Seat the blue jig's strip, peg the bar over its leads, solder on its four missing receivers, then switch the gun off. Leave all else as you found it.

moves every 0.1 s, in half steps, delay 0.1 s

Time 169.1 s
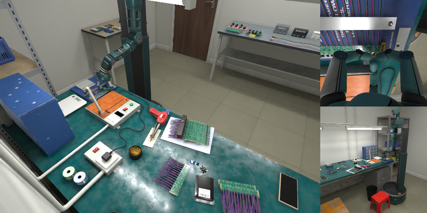C541 R396689524503600504591496541013t500485637i513508637m487507637e452609576

hold
R501500501
hold
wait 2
R500502500501530501500t500502499i498499499m502499499
R500504500501562501500t500505496i493496495m507496495
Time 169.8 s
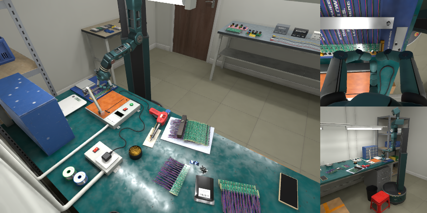C541 R397687524503600504592496538012t500485637i512507637m487507637e453609576

R499504499503574503500t500502499i498499498m503499498
R497502497503574503500t500504498i494496496m506496496
R499502499502574504500t500499501i501500501m499500501
R500502500502574504500t500502499i496498499m504498499
R500502500503574503500t500498502i502501502m497502502
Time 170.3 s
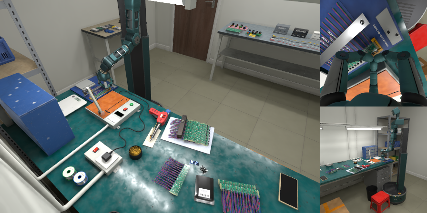C541 R396688524503600504596498471003t500489635i508505634m492505634e448609569

R500502497503574503500i502501502m497502502
R500504497503574503500
R500504500503572503500
R500502500503572503500
R500502500503574503500
